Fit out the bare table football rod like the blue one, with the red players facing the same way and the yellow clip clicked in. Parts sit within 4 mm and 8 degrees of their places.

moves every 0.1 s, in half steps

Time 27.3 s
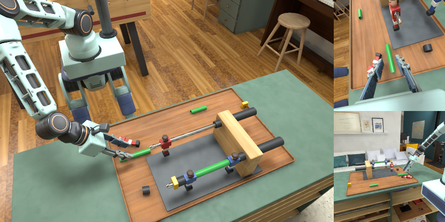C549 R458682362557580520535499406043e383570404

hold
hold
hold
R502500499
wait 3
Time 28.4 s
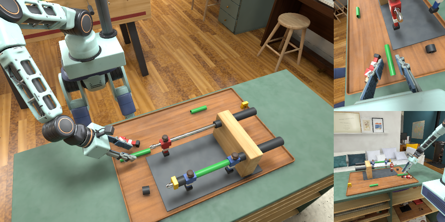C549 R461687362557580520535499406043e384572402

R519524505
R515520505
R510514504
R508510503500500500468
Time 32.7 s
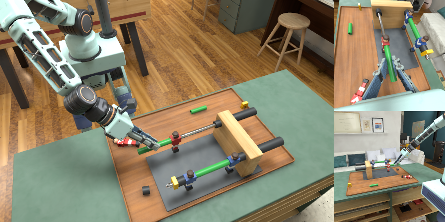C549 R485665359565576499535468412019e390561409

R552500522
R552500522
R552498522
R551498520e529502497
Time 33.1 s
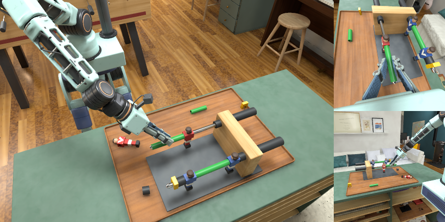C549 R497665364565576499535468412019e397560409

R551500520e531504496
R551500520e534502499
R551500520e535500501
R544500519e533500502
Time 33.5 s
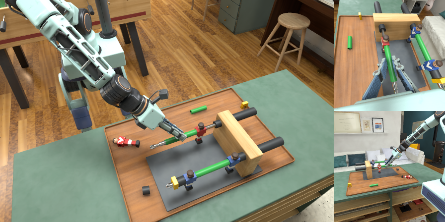C549 R509665368566576499535468412019e405560408

R536500514e527500502
R526500511e520500501
R518500508e513500501
R513500506e509502501
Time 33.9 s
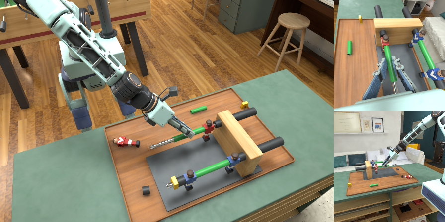C549 R515665371566575499535468412019e409560409

R508500503e504502500
Re502500499
hold
hold
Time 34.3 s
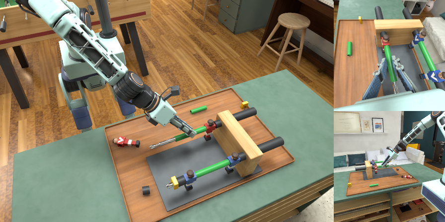C549 R516665371566575499535468412019e410560409

R500500500
hold
hold
R500500500500498500514
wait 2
R500500500
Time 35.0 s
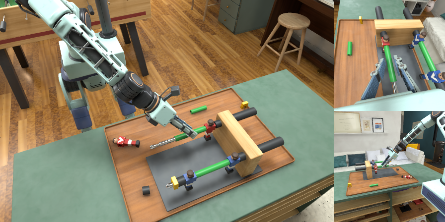C549 R516665371566575500536468412033e410560409

hold
hold
R494494500
R485482500
R468468500500502500500
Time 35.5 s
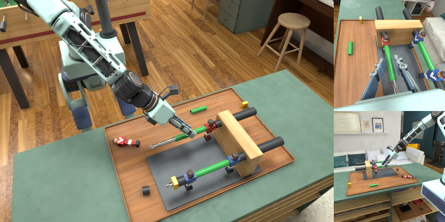C549 R514664371566575500536468412033e409559410

R451460502503506501500
R431468504506510500500
R411488510510516498500
R399508512514520498517
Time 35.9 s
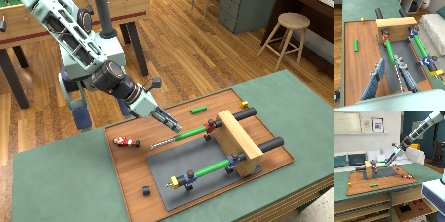C549 R499658373566575497528472408033e398552417

R400520514514522498500e420496515
R402528513514524497500e416504512
R402532513516524496500e422508516
R401532516518524497500e426510519
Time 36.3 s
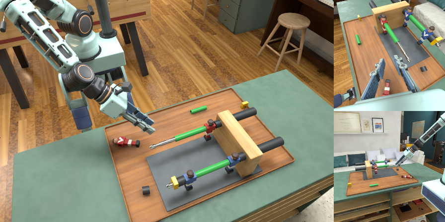C549 R477663376567574493510481402035e380552420

R401532516518524497500e425512522
R403534515516524498500
R406540514516524496500
R425548511514520497500
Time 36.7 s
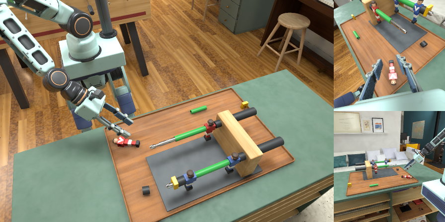C549 R458670379567573490493492401050e362556425

R455556505510514498500
R481556501506510500500
R500542500
R506524500
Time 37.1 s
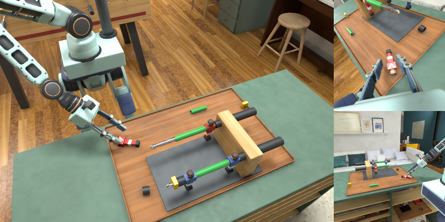C549 R449682380568572488483499401050e354566422

R506512498501500502500
hold
R500500500
hold
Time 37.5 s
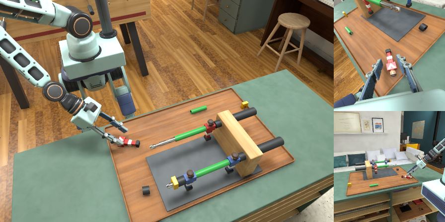C549 R450684379568573488483499401050e355567420

hold
hold
hold
R508508499
R516518496
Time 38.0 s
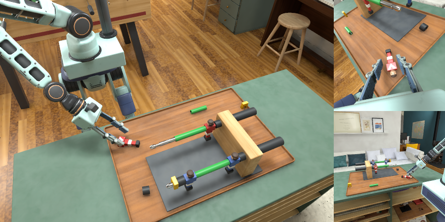C549 R450684379567573488483499401050e355568419

R520524496
R522526496
R520524496
R516520498
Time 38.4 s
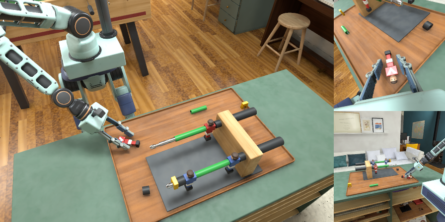C549 R455690378568573488483500401050e356574414

R512514497
R508510499500500500466
R506506498
hold
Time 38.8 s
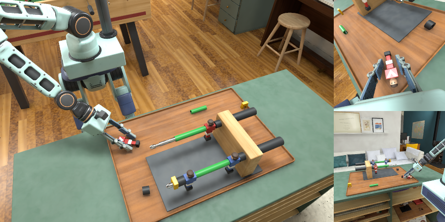C549 R457692378568573488483500401039e357577411

hold
R501500502
hold
hold
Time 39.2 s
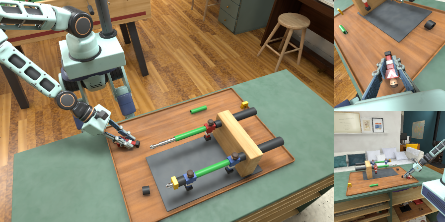C549 R457692378568573488483500401022e357577411

hold
R500500500500500500490
hold
hold
R498488501498498501500
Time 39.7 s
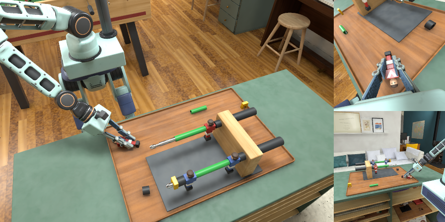C549 R457692378568573488483500401022e357577411

R496478501496498501500
R497474499491494504500
R499476496483488505500
R501478491475484508500
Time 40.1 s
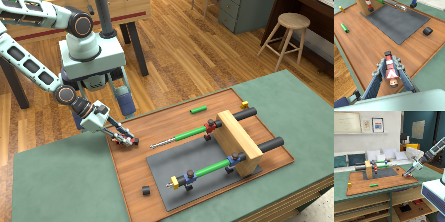C549 R457687378566574486488491401022e358571414

R503478490473482509500
R504482490472480511500
R506484487472480511500
R506486487472480511500
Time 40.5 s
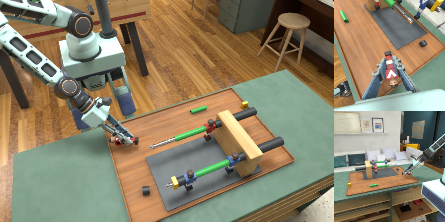C549 R458683375563575479504471405022e360566417

R506488487473480513500
R506490489473480513500
R506492487473480513500
R505492485473480513500
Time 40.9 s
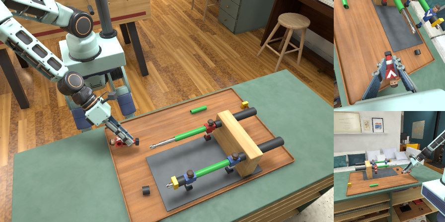C549 R459681373558577473522453415022e365562417

R506492487474480515500
R508494488474480515500
R506494487474480515500
R506496487474480517500
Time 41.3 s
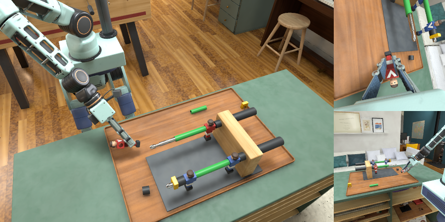C549 R460679370554577466541441431022e371558417

R506496489474480517500
R506496489475480519500
R504496488477480518500
R506498487477482518500
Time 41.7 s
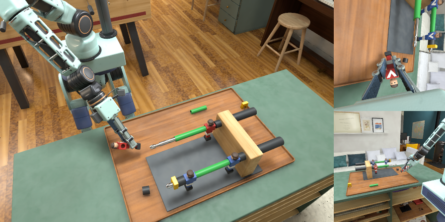C549 R462678367550577460559436450022e380554418

R506498487475482519500
R506498487476480520500
R504498488478480520500
R506498487478480520500
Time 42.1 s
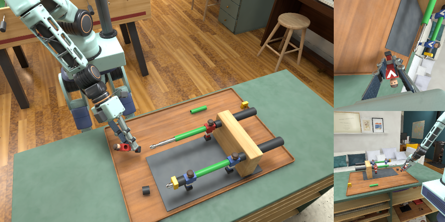C549 R463678364545576453574439471022e390551419

R506498489478480520500
R506498489478480522500
R506498487477480522500
R506498487478482522500
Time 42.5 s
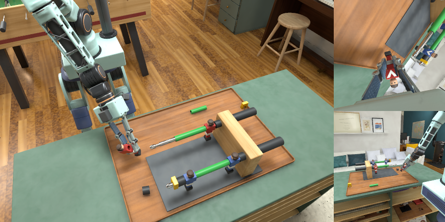C549 R465677362541574447586449494022e400549420

R506498487479482523500
R506498487479482523500
R506498487479482523500
R507498486479482523500
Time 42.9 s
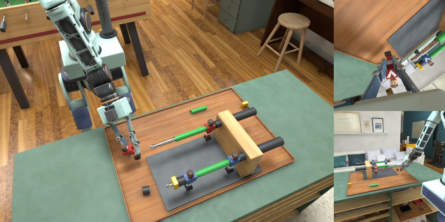C549 R466677359536572441592463511022e410548422

R510498487480482525500
R511500489482482525500
R513500490482482525500
R515500494485486521500
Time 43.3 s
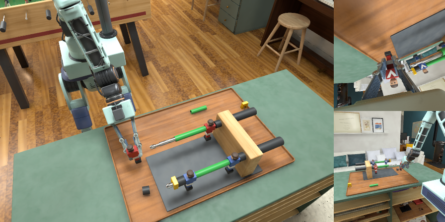C549 R468677356532569435594483528022e420548424

R517502495486488519500
R517502500491492514500
R519504503495494509500
R514502503
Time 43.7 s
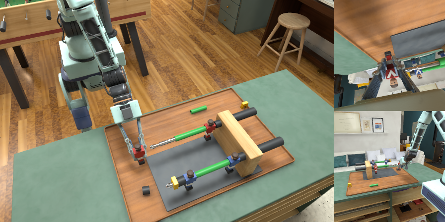C549 R473677356528568432593499537022e428549426

R507502501
R503500501500500500500
hold
hold
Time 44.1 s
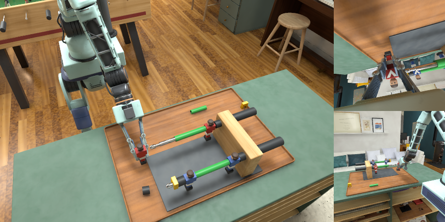C549 R474677356529567432593499538022e428549426

hold
hold
R504500500
R508500503499502503500
R510500504
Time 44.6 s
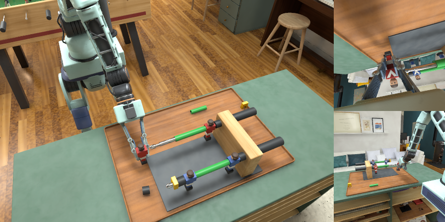C549 R475678357527567431593500537022e430550426

R513498506
R513500506
R513500506
R513500506
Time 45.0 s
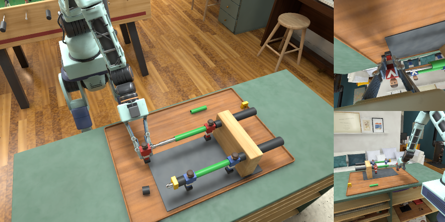C549 R478677358527567431593500537022e432550427

R514500507
R518500508
R523500508
R526500511
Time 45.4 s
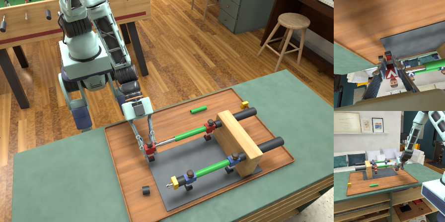C549 R482677360527567431593500537022e435550429

R531500513
R534500514
R533498513
R526498511
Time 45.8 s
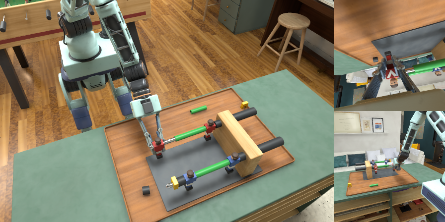C549 R489677363527568431593500537022e439551431

R518500508
R510500504
R508500503
hold
